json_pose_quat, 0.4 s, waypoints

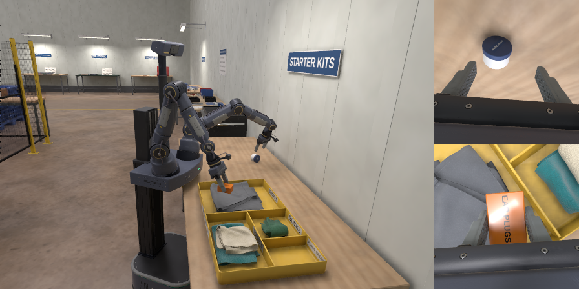R 454 -218 980, 46 0 -89, 0 -100 0, 49. L 461 556 952, -34 21 -92, -43 -90 -5, 85. Base. Camera 844 -1393 1594, -34 89 -30, 93 36 2
{"right": {"position": [0.454, -0.218, 0.980], "rotation": [0.000, -0.972, 0.000, -0.234], "gripper": 0.049}, "left": {"position": [0.461, 0.556, 0.952], "rotation": [0.067, -0.957, 0.210, 0.191], "gripper": 0.085}, "base": [0.000, 0.000, 0.000]}

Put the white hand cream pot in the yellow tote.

{"right": {"gripper": 0.043}, "left": {"position": [0.466, 0.574, 0.894], "rotation": [0.154, -0.877, 0.208, 0.404]}}
